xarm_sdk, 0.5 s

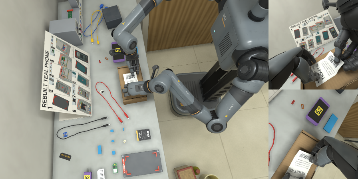R 591 89 936, -8 69 -71, -9 -72 -69, 0, tips 16 41 124, 24 55 124, 6 53 124, -13 49 121. L 600 181 938, 19 -24 -95, -98 -12 -16, 35, tips 17 -21 124, 26 -73 125, 6 -73 125, -15 -73 121. Base. Camera 574 501 1792, 2 -34 -94, -100 6 -4
right.set_servo_cartesian([591.5, 88.9, 936.2, -136.1, 7.0, -0.4])
right.set_gripper_position(0)
right.move_thumb(16.2, 40.5, 123.5)
right.move_index(24.2, 54.9, 124.2)
right.move_middle(5.6, 52.9, 124.2)
right.move_ring(-12.7, 48.7, 121.2)
left.set_servo_cartesian([599.7, 181.4, 937.7, -170.4, -15.1, -85.6])
left.set_gripper_position(314)
left.move_thumb(17.0, -20.9, 123.8)
left.move_index(25.9, -72.6, 124.9)
left.move_middle(5.6, -73.2, 124.6)
left.move_ring(-15.0, -73.5, 121.1)
base.move(0.0, 0.0, 0.0)

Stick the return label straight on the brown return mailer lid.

right.set_servo_cartesian([590.7, 88.7, 936.0, -136.0, 7.0, -0.5])
right.move_thumb(17.2, 46.5, 121.6)
right.move_index(24.2, 50.7, 123.1)
right.move_middle(5.6, 51.1, 123.4)
right.move_ring(-13.1, 48.7, 121.2)
left.set_servo_cartesian([600.6, 176.4, 923.9, -170.5, -15.3, -85.6])
left.set_gripper_position(316)
left.move_thumb(16.3, -20.3, 123.5)
left.move_index(25.6, -72.8, 124.9)
left.move_middle(5.6, -73.2, 125.1)
left.move_ring(-15.3, -73.3, 121.1)
